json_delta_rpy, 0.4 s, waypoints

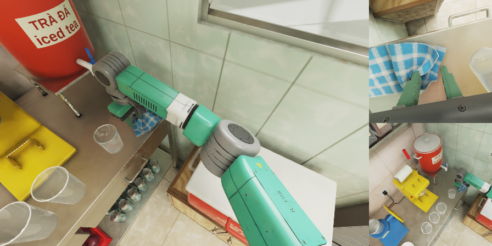R 578 -268 827, 0 -1 -100, 1 100 -1, 35. Base. Camera 237 -61 1325, 29 -48 -83, -85 -52 0

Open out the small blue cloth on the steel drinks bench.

{"arm": {"position": {"x": -25.1, "y": 1.3, "z": 41.9}, "rotation": {"roll": 0.4, "pitch": 0.1, "yaw": -25.6}, "grip": 0.36}, "base": {"forward": -0.1, "left": 0.0, "turn_left": 0.0}}
